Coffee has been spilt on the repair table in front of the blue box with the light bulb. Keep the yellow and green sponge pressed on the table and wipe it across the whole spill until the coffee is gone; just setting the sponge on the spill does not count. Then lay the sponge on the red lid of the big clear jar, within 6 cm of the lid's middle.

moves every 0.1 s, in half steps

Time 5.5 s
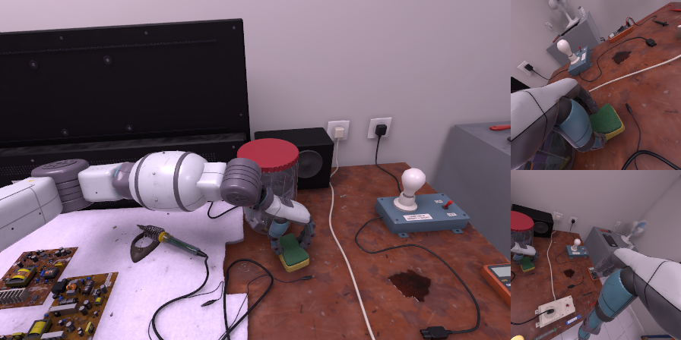C532 R552531277500600500566500575119t521486652i530630654m506630655e566534162 L518639372500600500405500467047t521476653i530410654m506408654e379591382

L513456495m500503500
L535444483
L560450471i500504500
L586470460i500503500
R503502500 L602488455t500497500e604496485
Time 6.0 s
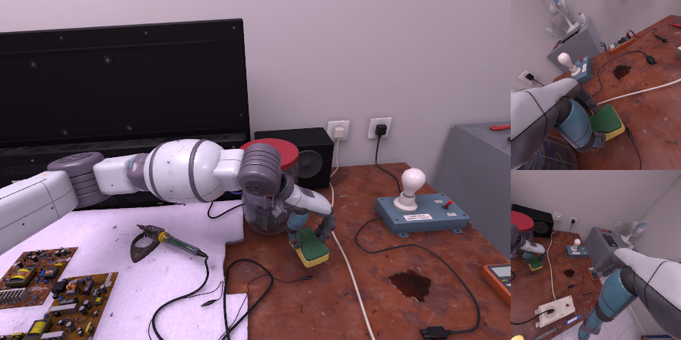C532 R552531277500600500566500575119t521486652i530630654m506630655e566534162 L531629366500600500405500467044t521475653i530411655m506409654e391587382

L607502452t500498500e610500479
L607502452i500502500e607500474
L606502451t500498500e606502468
R500498500 L607500452e603500462
L606504451500500497500i500502499e602500458
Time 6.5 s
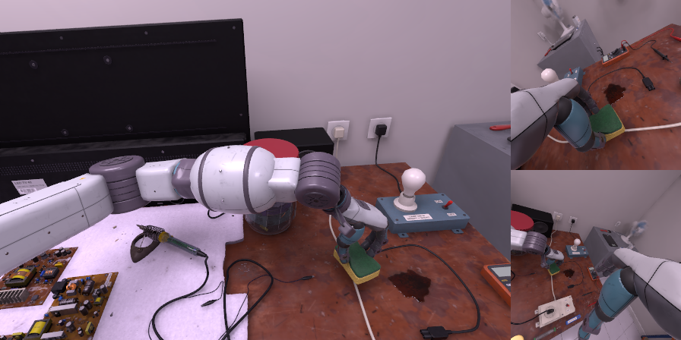C532 R552531277500600500566500575119t521486652i530630654m506630655e566534162 L558629354499600500405499467046t521477653i530411655m506409654e419586375

L603512454e596502456
L588532462
L565550471i500501500
L536556485t500498500
L515548495
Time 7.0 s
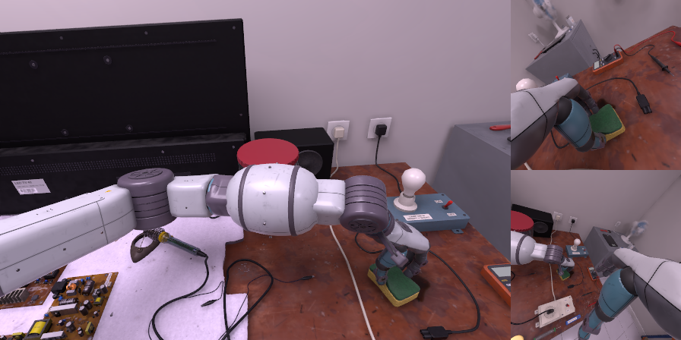C532 R552531277500600500566500575119t521486652i530630654m506630655e566534162 L575638346500600499405499467047t521478653i530410655m506409654e437590365

L503528500
L500510500
hold
hold
hold
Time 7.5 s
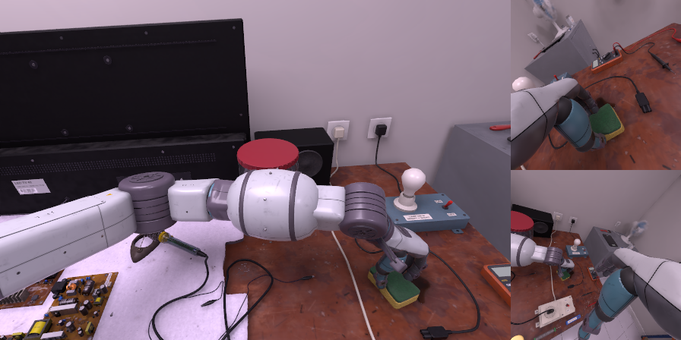C532 R552531277500600500566500575119t521486652i530630654m506630655e566534162 L575640346500600500405500467048t521478654i530410655m506409654e437592365

L507504504
L522506509
L542506517
L560506523
L572504526
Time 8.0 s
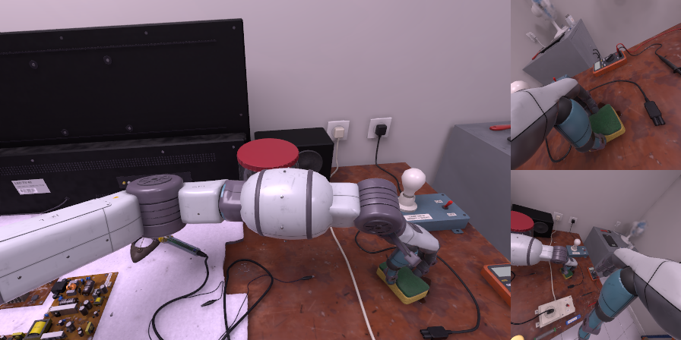C532 R552531277500600500566500575119t521486652i530630654m506630655e566534162 L584641349500600499405500467048t521479654i530410655m506410654e443591361

L576504527
L567504519
L551504504
L518506487
L478506477
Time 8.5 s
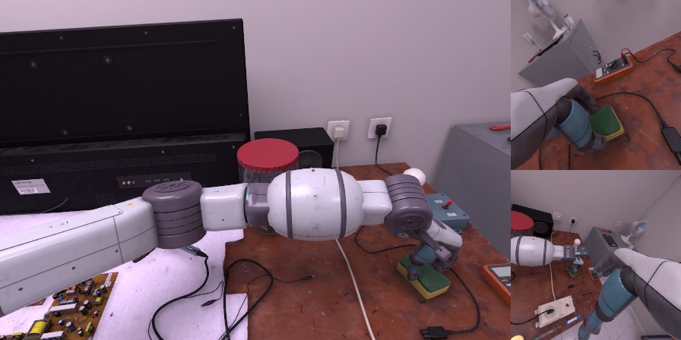C532 R552531277500600500566500575119t521486652i530630654m506630655e566534162 L595641351500600500405500467048t520479654i530410655m506410654e456589351

R499500501 L447506475
L430504473
L426506474t501496500
L427508473
L451508473500500503500
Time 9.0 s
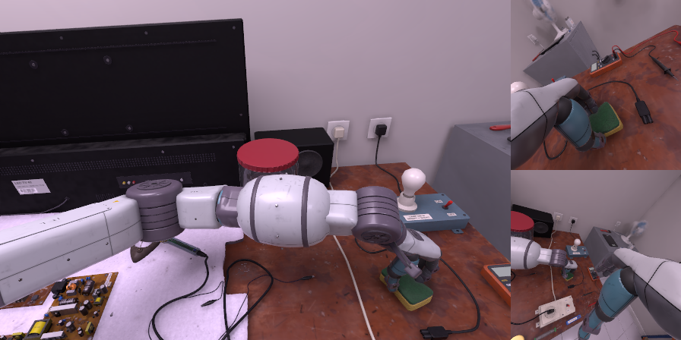C532 R552531277500600500566500575119t521486652i530630654m506630655e566534162 L579641344501600500406501467047t521477654i530409655m506409654e442594361

R501500499 L486506476
L525506488
L554506504
L571506517
L577506526t501496499
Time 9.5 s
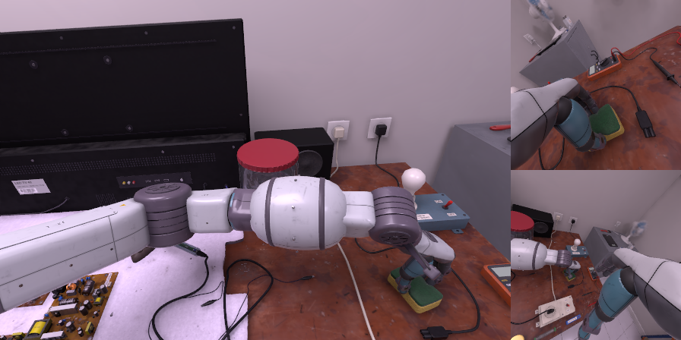C532 R552530277500600500566500575119t521486652i530630654m506630655e566534162 L589641344500600500405500467048t520479654i530411655m506410654e448593356

R501502501 L569506526
L556506519
L536504514t501494500i500502500
L517504508t501491499i500504499m500502500
Lt501490499
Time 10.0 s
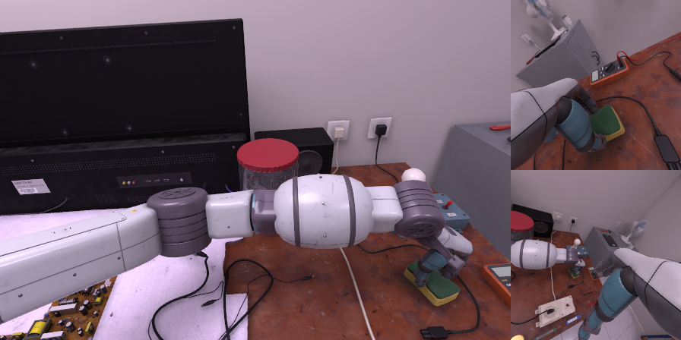C532 R552531277500600500566500575119t521486652i530630654m506630655e566534162 L598641347500600500406500467047t521479653i530412654m506410654e459591348

Lt501491499
Lt501493500m500501500
L501500501t501495500i500501500
L500480503t501496500
L495456506i500500501m499500500
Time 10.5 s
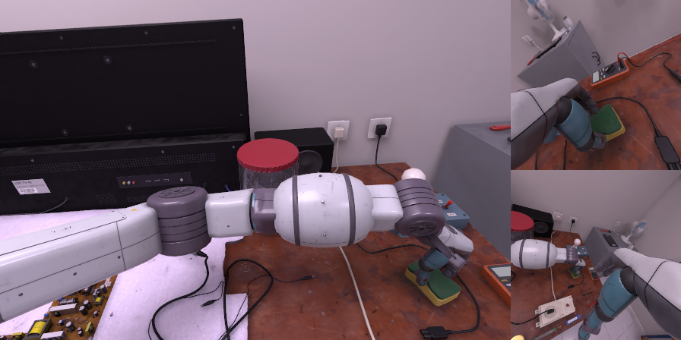C532 R552531277500600500566500575119t521486652i530630654m506630655e566534162 L599639347500600500406500467046t521478654i530412654m506411654e459590348

L478428515e481464529
L460414525t500497500i500501500e466460542
L443412537m501501500e451464553
L432424543e443474556
L427430549e435474557
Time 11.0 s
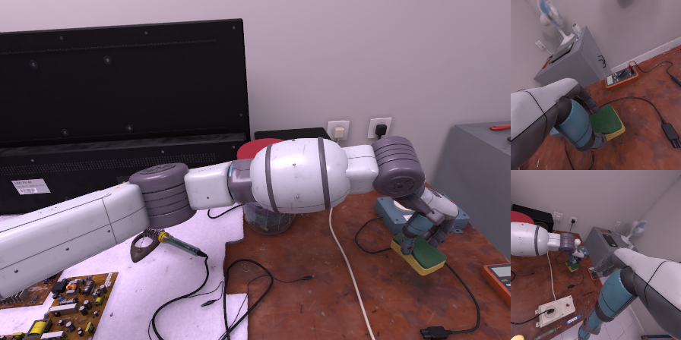C532 R552531277500600500566500575119t521486652i530630654m506630655e566534162 L588621354501600501406501467047t521478654i530410655m506410655e450583358

L425430551e434474553
L423428551e435472549
L422428548e436472545
R500500500 L424428549e438474540
L424430549e438472538
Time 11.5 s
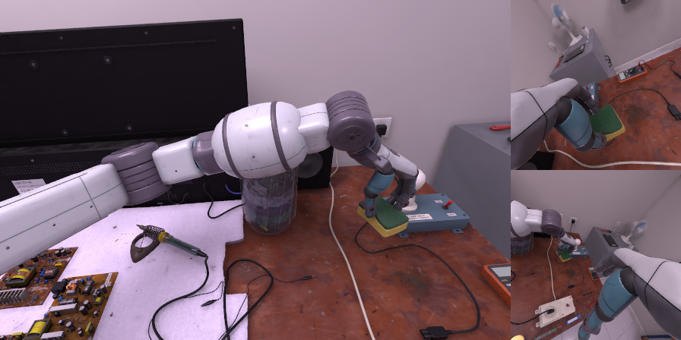C532 R552531277500600500566500575119t521486652i530630654m506630655e566534162 L568602367501600501406501467047t521478654i530410655m506410655e433576370

L425430551e438470535
L424430549e437470532
L424430549e437470529
L424428549
L423434551
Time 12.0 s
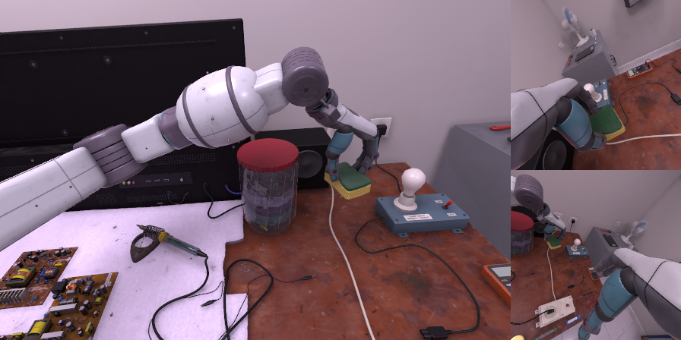C532 R552531277500600500566500575119t521486652i530630654m506630655e566534162 L549584380501600501406501467047t521478654i530410655m506410655e417569378

L423434551
L418440552
L417446554e433474519
L411456557
L409464560
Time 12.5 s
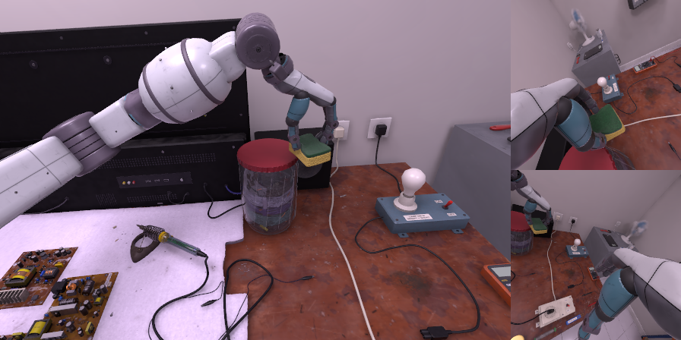C532 R552531277500600500566500575119t521486652i530630654m506630655e566534162 L528571393500600501406501467047t521478654i530410655m506410655e400564383

L407478561
L409494560e420504510
L414510557e420510507
L425524548e425514504
L450542533
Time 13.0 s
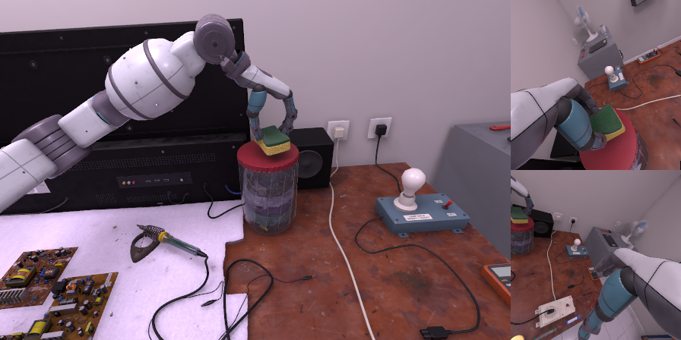C532 R552531277500600500566500575119t521486652i530630654m506630655e566534162 L507572407500600501406501467047t521478654i530410655m506410655e381566386

L474546519
L492540506
L499526501
L500510500
L500506500
